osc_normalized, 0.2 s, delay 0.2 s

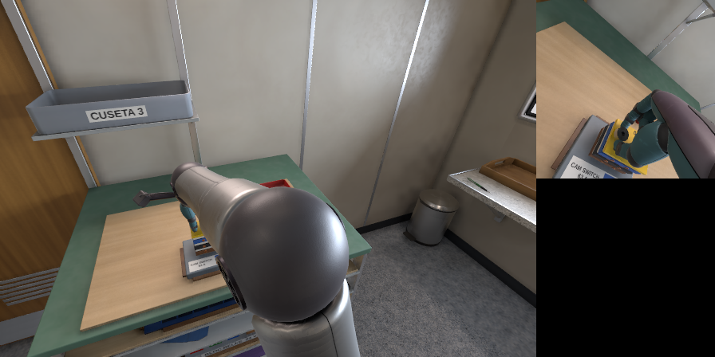R 587 137 134, 0 0 -100, 100 0 0, 9, tips 15 30 124, 16 63 125, 6 45 63, -10 42 56, -22 42 51. Base. Camera 25 124 625, 79 -29 -55, -34 -94 0

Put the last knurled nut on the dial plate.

[-0.004, -0.003, -0.001, -0.002, 0.003, 0.000, -0.04, 0.000, -0.110, 0.000, 0.000, 0.112, 0.000, 0.000, -0.001, 0.028, 0.000, -0.004, 0.024, -0.001, -0.005, 0.018, 0.000, 0.000, 0.000]
